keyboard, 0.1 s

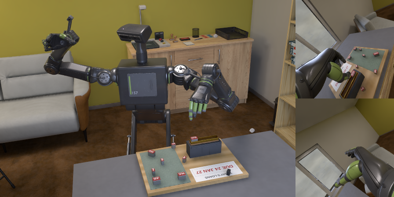R -406 294 1283, 49 2 -87, -85 -22 -48, 96, tips 15 -12 123, 21 106 124, 4 106 125, -13 107 122, -28 104 102. L 159 617 1123, -20 97 -17, 42 23 88, 21, tips 15 -22 124, 15 -72 125, 6 -44 74, -10 -40 66, -22 -39 60. Base. Camera 820, -3 42 91, 100 6 0

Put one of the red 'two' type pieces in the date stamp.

L> d9 f6 s1 k2 e1 l4
